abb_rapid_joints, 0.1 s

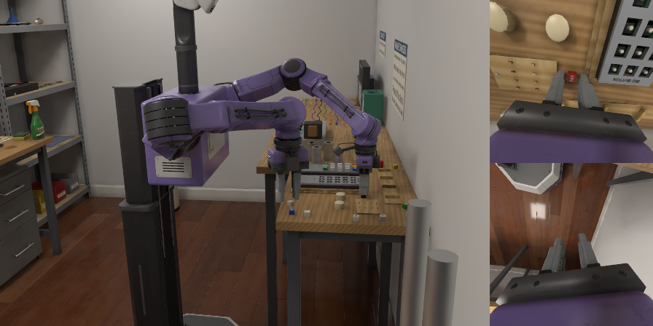R joints 144 66 44 131 78 98 -87, 380 -246 142, 0 0 -100, 92 38 0, 28. L joints 114 17 43 77 -35 -72 57, 583 137 28, 0 0 -100, 6 100 0, 28. Torso joints 675. Base. Camera 524 -1441 589, -20 94 -29, 98 20 -3
T_ROB_R: MoveAbsJ [144.1,66.0,44.4,130.9,78.4,98.4,-87.3], vmax, fine, tool0;
T_ROB_R: g_MoveTo 27.9;
T_ROB_L: MoveAbsJ [113.6,17.4,43.3,76.9,-35.1,-71.8,57.0], vmax, fine, tool0;
T_ROB_L: g_MoveTo 28.0;
Set_torso [674.7];
Set_base [0.0,0.0,0.0];

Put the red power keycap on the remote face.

T_ROB_L: MoveAbsJ [113.2,17.3,43.1,76.7,-35.3,-71.3,56.8], vmax, fine, tool0;
T_ROB_L: g_MoveTo 0.0;
